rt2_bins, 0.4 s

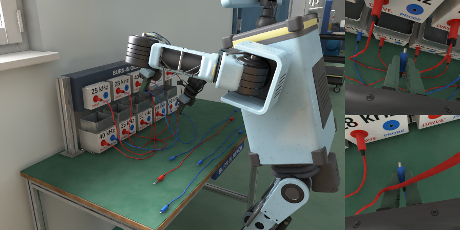R 554 -230 57, 50 -1 -87, -1 -100 0, 11. L 573 53 250, 49 -4 -87, 2 -100 6, 11. Base. Camera -240 1129 624, 49 -80 -35, -85 -52 0

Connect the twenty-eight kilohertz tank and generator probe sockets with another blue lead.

0 136 128 125 128 129 131 255 136 127 127 128 127 126 255 128 128 128
